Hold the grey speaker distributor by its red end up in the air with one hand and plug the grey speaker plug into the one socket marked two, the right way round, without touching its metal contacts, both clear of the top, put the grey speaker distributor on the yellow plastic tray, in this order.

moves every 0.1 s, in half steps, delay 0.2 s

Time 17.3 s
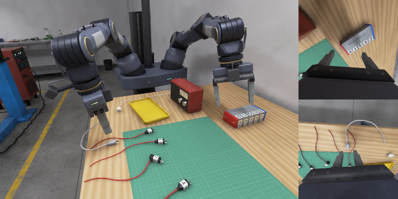C526 R465568346516598507462500593031e453505421 L568564369516597481590478463088e566506458

L503500503505536493500
L503500503505534493500
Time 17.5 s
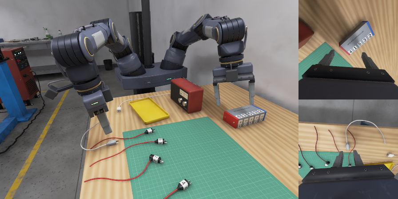C526 R465568346516598507462500593031e453505421 L568564369516597482584477450088e566506458

L500502504505536493500
L500502504505536493500
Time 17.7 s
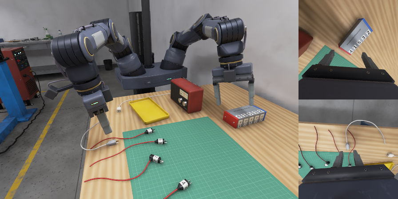C526 R465568346516598507462500593031e453505421 L568564369516597481575476439088e566506458

L503504503507536494500
L501504503507536494500
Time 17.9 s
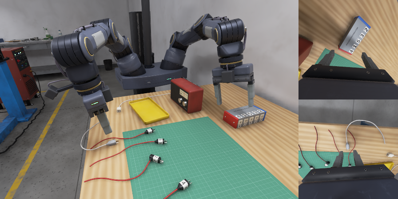C526 R465568346516598507462500593031e453505421 L568565369516597481566475429088e566506459

L499506502505536493500
L501508503505536493500
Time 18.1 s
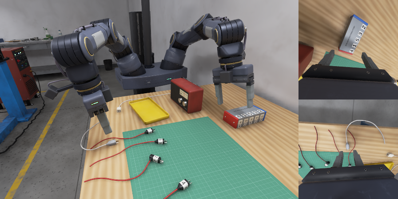C526 R465568346516598507462500593031e453505421 L569565369516597481555476420088e566507458

L504526501505528493500
L504548500503516497500e505536493
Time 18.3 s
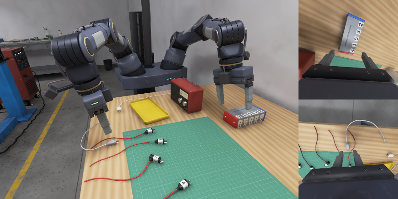C526 R465568346516598507462500593031e453505421 L568566368516597481542476413088e566508458

L504552500501508498500
L504538501
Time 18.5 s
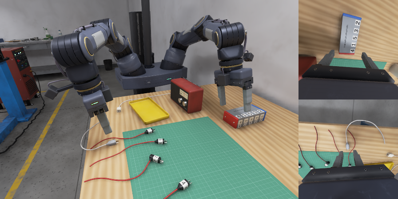C526 R465568346516598507462500593031e453505421 L569570368516597481533477409088e567511457

R500498504 L501524503
L501510503
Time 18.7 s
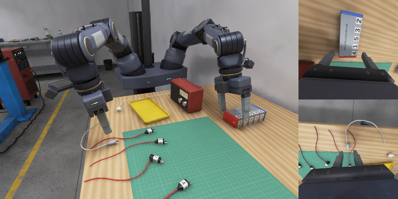C526 R465568346516598507462500593031e453505421 L569576368516597481531477408088e568513457

L501504503
L500502504
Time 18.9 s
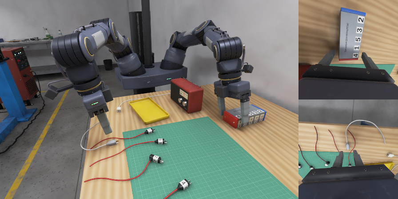C526 R465568346516598507462500593031e453505421 L569578368516597481531477408088e568514457

hold
hold
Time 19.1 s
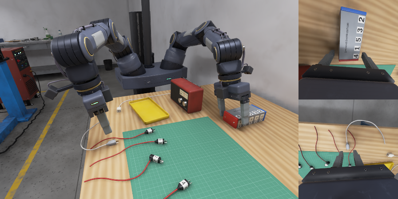C526 R465568346516598507462500593031e453505421 L569578367516597481531477408088e568514457

hold
L501498503500500500460
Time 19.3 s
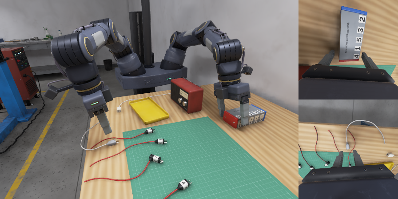C526 R465568346516598507462500593031e453505421 L569579368516597481531477408088e568514457

L501498503500500500460
L500498504499500502460
L500498504
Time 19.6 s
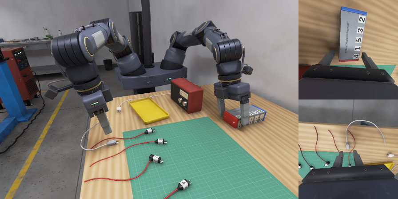C526 R465568346516598507462500593031e453505421 L569578367516597481531477408088e567514457

L500498504500500500460
L500500504500500500490
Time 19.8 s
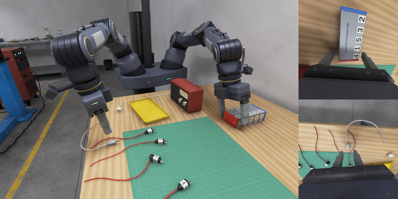C526 R465568346516598507462500593031e453505421 L569578368516597481531477408073e568514457

L502504505500504500490
L507504511500512500490
